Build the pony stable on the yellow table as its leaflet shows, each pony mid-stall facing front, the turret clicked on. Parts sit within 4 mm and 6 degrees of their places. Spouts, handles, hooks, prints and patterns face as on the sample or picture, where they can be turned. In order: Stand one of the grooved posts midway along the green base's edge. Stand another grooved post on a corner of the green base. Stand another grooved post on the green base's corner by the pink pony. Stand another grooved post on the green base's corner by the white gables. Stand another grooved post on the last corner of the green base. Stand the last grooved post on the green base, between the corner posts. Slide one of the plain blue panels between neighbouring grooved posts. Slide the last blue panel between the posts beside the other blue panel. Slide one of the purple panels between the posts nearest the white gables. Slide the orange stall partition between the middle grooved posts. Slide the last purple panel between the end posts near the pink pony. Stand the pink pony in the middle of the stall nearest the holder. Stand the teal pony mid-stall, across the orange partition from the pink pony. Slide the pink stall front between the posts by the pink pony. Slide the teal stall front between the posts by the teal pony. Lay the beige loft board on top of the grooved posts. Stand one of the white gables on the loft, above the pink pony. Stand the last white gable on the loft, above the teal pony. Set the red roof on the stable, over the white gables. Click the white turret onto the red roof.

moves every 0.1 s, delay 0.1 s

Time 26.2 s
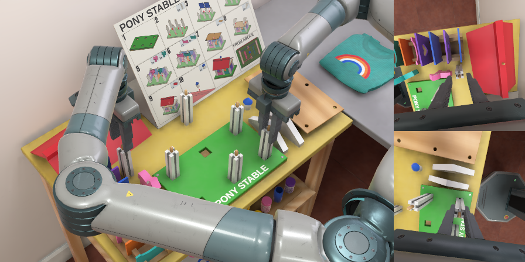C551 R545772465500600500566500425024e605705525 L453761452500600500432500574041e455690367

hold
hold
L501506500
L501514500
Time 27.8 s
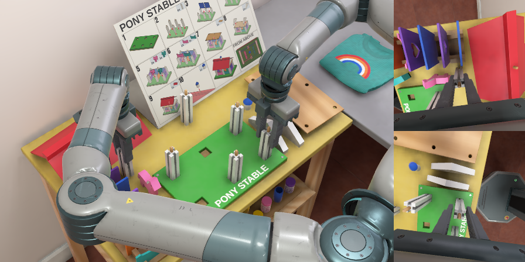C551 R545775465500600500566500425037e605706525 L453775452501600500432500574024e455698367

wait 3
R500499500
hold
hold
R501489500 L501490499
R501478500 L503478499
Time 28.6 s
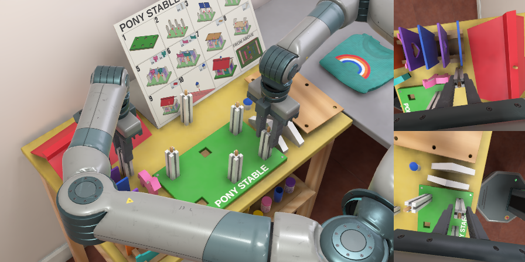C551 R545774465500600500566500425037e605706525 L453775452500600500432500574024e455697367

R499458502e499490501 L508459496e499478498
R494445505e495465500 L515444492e499469496
R478447515e491464499 L528439486500501500500e498475496
R460458525e484465496 L541442480e498471485
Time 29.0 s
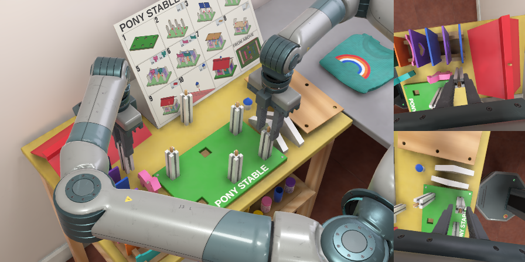C551 R545767465500600500566500425037e605702525 L454768452500600501432500574024e455692366

R445475534500501500500 L553456474e498477483
R437488539500501500504 L561469469e498481482
R434495542 L567484467499501500500e499488487
R433498542 L570494465e499494490
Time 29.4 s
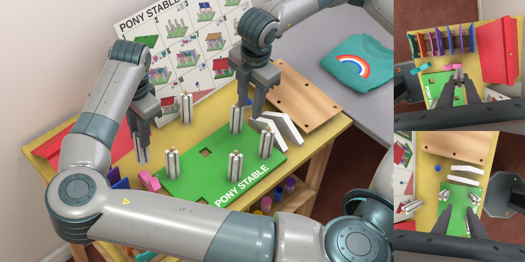C551 R530754474500600499566499424041e599693523 L468750445500600501433499574024e454684360

R433499542501501501500 L571506465e499500494
R433500543 L569517466
R434504543 L561533470
R438508540501501501500 L550545475499501498500
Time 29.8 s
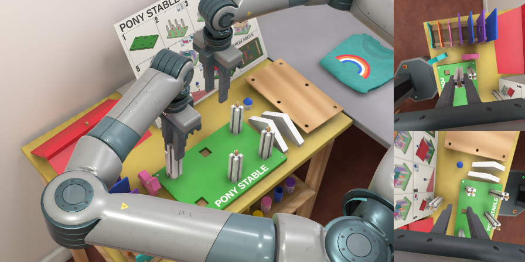C551 R509754487501600499565499424041e588692517 L489750434499600501434498575024e454682357

R454516530 L534547483
R472522518 L521541490
R488519509 L510527496
R496512504
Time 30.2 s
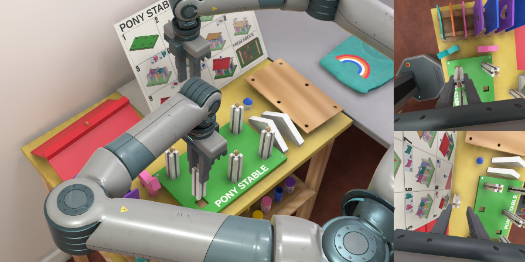C551 R494757497501600499564498423041e577694510 L501762428500600500434500575024e453690359

L503504500
hold
hold
hold
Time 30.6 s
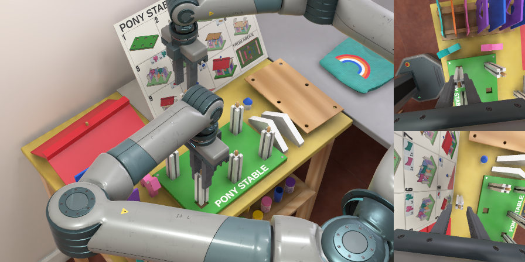C551 R492761499500600500564500423041e576695509 L502767428500600500434500575024e453693359

L501504499
L501508499
L501512499500499500500
L501513500
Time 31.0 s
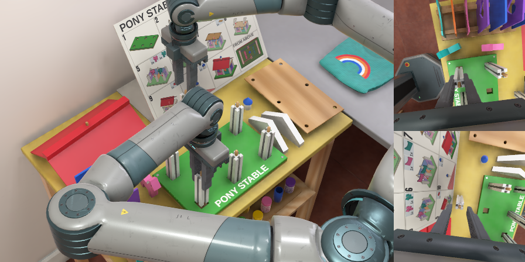C551 R492761499500600500564500423041e576695509 L502769427500600500434500575024e453693359

L501515500
L501515500
L501512499
L501509499
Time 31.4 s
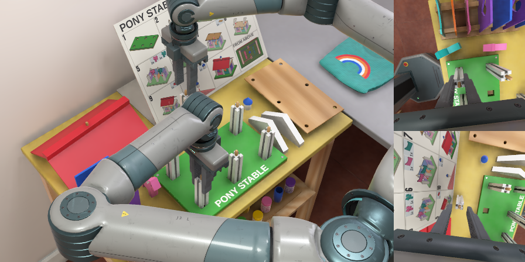C551 R492761499500600500564500423041e576695509 L502773428501600500434500575024e453696359

hold
hold
R501506500
R501514500
R501527500501500500500
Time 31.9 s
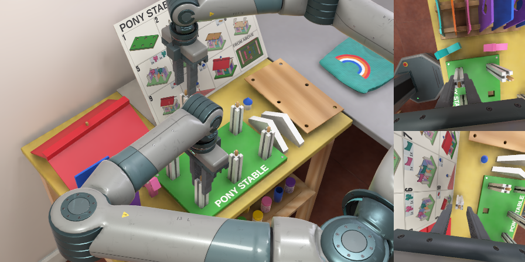C551 R492761499500600500564500423041e576695509 L502773428501600500434500575024e453697359

R501536500
R501535500
R501527499
R501516500
